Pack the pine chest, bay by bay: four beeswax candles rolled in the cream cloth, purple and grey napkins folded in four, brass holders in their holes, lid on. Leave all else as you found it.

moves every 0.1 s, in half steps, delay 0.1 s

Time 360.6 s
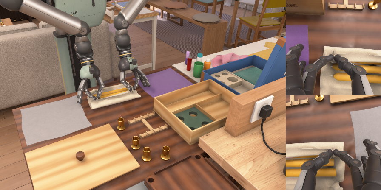C533 R444662497522587455410501457000t500490646i523578645m500506647r477578645e374554506 L486662517520587455409499458000t500511645i523423645m500494647r477423645e513552591

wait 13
Re495516496
R497498504497500499500 L500498504496500497500
R496500506494500496500e497520495 L499498507494500496500
R496500509489500496500e503516496 L498500510491500496500
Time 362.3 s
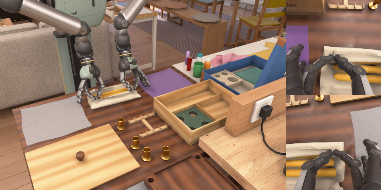C533 R444662497522586455410501457000t500490646i523578645m500506647r477578645e373556506 L486662518521586454409499458000t500511645i523423645m500494647r477423645e513552591

R494500510488500495500e511514499 L496502511488500495500
R495500512487502496500 L496500511488498495500
R495500512487502496500 L497500513487498493500e506518499
R495500512486500494500 L497502513487500493500e512528501
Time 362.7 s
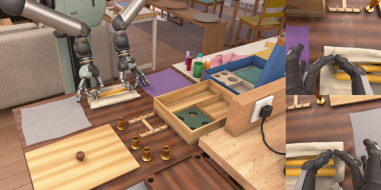C533 R443662499525581448410500457000t500490646i523578645m500506647r477578645e375558505 L485662519524582447409499458000t500511645i523423645m500494647r477423645e513553590

R493500513486500494500 L496502513486500494500e512528501
R495500512486500494500 L495498512486500494500e503520496
R495500512487500493500 L495500512487500493500
R493500513488502495500e539506510 L495500512487500493500
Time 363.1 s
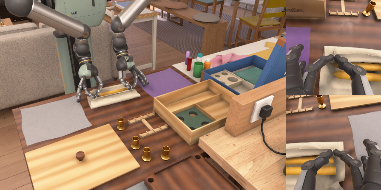C533 R442662501529574440410500457000t500490646i523578645m500506647r477578645e380560506 L484662521527575439409499458000t500511645i523423645m500494647r477423645e515557590

R492500511487502496500e553500516 L495500512485500492500
R495500512486500494500e559504519 L497502513486498494500
R495502512486500494500e560510521 L497500513486498494500
R494502510487502496500e565512526 L496500511487500493500e495524491
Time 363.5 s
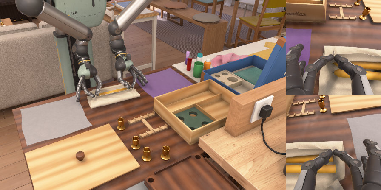C533 R441662503532567433410500457000t500490646i523578645m500506647r477578645e390560509 L483663523531567432409499458000t500511645i523423645m500494647r477423645e513560588

R494500510488502495500e565510530 L496500511487500493500e502532495
R496500509489500496500e565500534 L496500511491500496500e508534498
R495500507492500497500e562490538 L497498508494500496500e508528503
Re543488532
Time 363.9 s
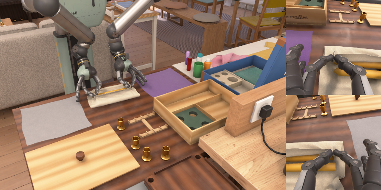C533 R441663504535559427410500457000t500490646i523578645m500506647r477578645e404561516 L482663525533560427409500458000t500511645i523423645m500494647r477423645e513566587

R497496504497502499500e526490520 L499500503497498499500
R496498502e515494512
Re505498504
hold
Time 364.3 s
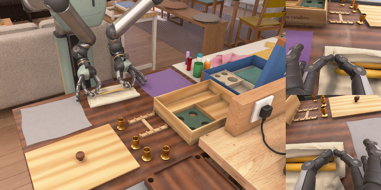C533 R441662505535557426409501458000t500490646i523578645m500506647r477578645e411559521 L482663525534558426409499458000t500511645i523423645m500494647r477423645e514568587

hold
hold
hold
hold
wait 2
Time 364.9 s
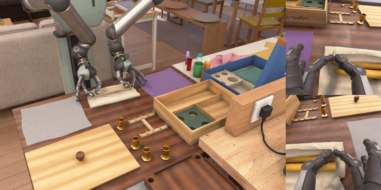C533 R441662505535557426409500458000t500490646i523578645m500506647r477578645e412559521 L483663525534558426409499458000t500511645i523423645m500494647r477423645e514568587

hold
hold
hold
hold
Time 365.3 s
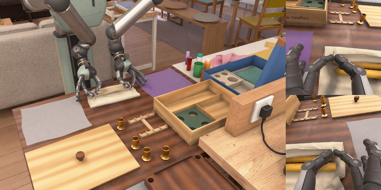C533 R441662505535557426409500458000t500490646i523578645m500506647r477578645e412559521 L482663525534558426409499458000t500511645i523423645m500494647r477423645e514568587

hold
hold
hold
hold
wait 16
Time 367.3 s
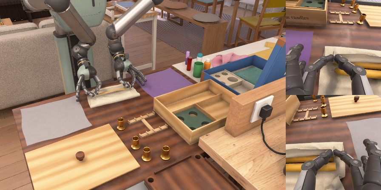C533 R441662505535557426409500458000t500490646i523578645m500506647r477578645e412559521 L482663525534558426409499458000t500511645i523423645m500494647r477423645e514568587

hold
hold
hold
hold
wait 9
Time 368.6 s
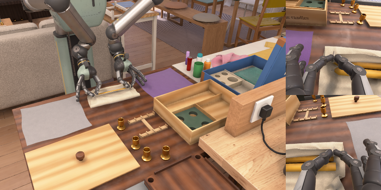C533 R441662505535557426409500458000t500490646i523578645m500506647r477578645e412559521 L482663525534558426409499458000t500511645i523423645m500494647r477423645e514568587

hold
hold
hold
hold
hold
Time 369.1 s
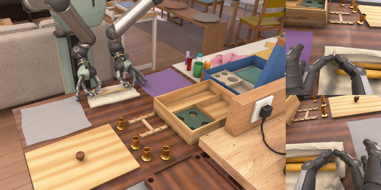C533 R441662505535557426409500458000t500490646i523578645m500506647r477578645e412559521 L482663525534558426409499458000t500511645i523423645m500494647r477423645e514568587

hold
hold
hold
hold
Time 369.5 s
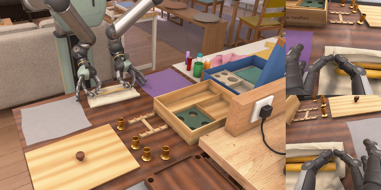C533 R441662505535557426409500458000t500490646i523578645m500506647r477578645e412559521 L482663525534558426409499458000t500511645i523423645m500494647r477423645e514568587

hold
hold
hold
hold
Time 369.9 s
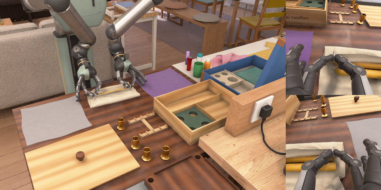C533 R441662505535557426409500458000t500490646i523578645m500506647r477578645e412559521 L482663525534558426409499458000t500511645i523423645m500494647r477423645e514568587

hold
hold
hold
hold
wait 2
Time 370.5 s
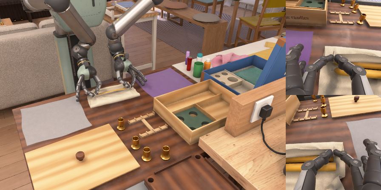C533 R441662505535557426409500458000t500490646i523578645m500506647r477578645e412559521 L482663525534558426409499458000t500511645i523423645m500494647r477423645e514568587

hold
hold
hold
hold
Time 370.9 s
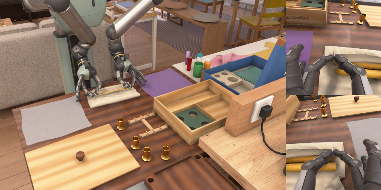C533 R441662505535557426409500458000t500490646i523578645m500506647r477578645e412559521 L482663525534558426409499458000t500511645i523423645m500494647r477423645e514568587

hold
hold
hold
hold
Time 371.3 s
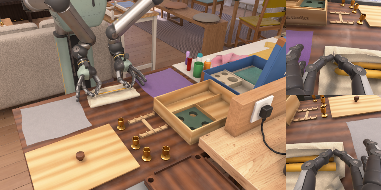C533 R441662505535557426409500458000t500490646i523578645m500506647r477578645e412559521 L482663525534558426409499458000t500511645i523423645m500494647r477423645e514568587

hold
hold
hold
hold
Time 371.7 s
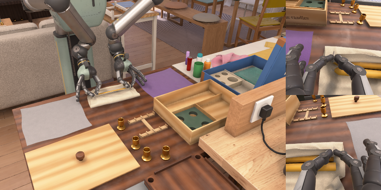C533 R441662505535557426409500458000t500490646i523578645m500506647r477578645e412559521 L482663525534558426409499458000t500511645i523423645m500494647r477423645e514568587

hold
hold
hold
hold
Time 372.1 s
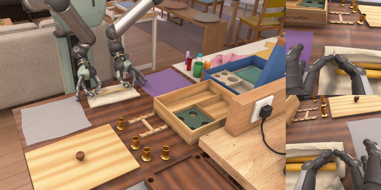C533 R441662505535557426409500458000t500490646i523578645m500506647r477578645e412559521 L482663525534558426409499458000t500511645i523423645m500494647r477423645e514568587

hold
hold
hold
hold
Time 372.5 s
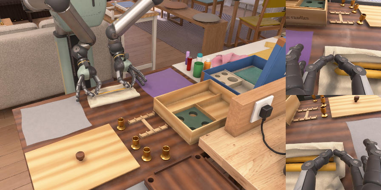C533 R441662505535557426409500458000t500490646i523578645m500506647r477578645e412559521 L482663525534558426409499458000t500511645i523423645m500494647r477423645e514568587

hold
hold
hold
hold
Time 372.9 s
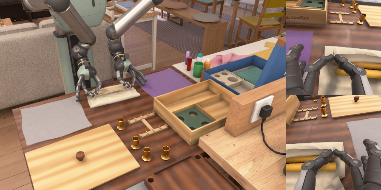C533 R441662505535557426409500458000t500490646i523578645m500506647r477578645e412559521 L482663525534558426409499458000t500511645i523423645m500494647r477423645e514568587

hold
hold
hold
hold
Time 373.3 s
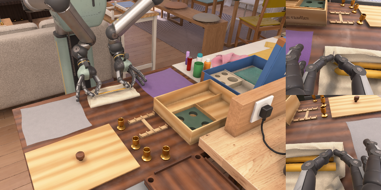C533 R441662505535557426409500458000t500490646i523578645m500506647r477578645e412559521 L482663525534558426409499458000t500511645i523423645m500494647r477423645e514568587

hold
hold
hold
hold
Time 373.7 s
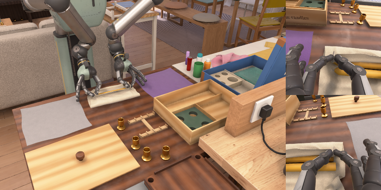C533 R441662505535557426409500458000t500490646i523578645m500506647r477578645e412559521 L482663525534558426409499458000t500511645i523423645m500494647r477423645e514568587

hold
hold
hold
hold
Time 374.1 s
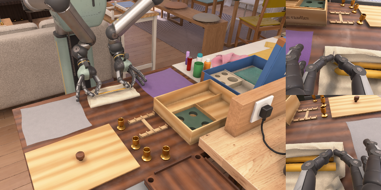C533 R441662505535557426409500458000t500490646i523578645m500506647r477578645e412559521 L482663525534558426409499458000t500511645i523423645m500494647r477423645e514568587

hold
hold
hold
hold
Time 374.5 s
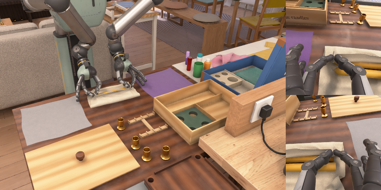C533 R441662505535557426409500458000t500490646i523578645m500506647r477578645e412559521 L482663525534558426409499458000t500511645i523423645m500494647r477423645e514568587

hold
hold
hold
hold
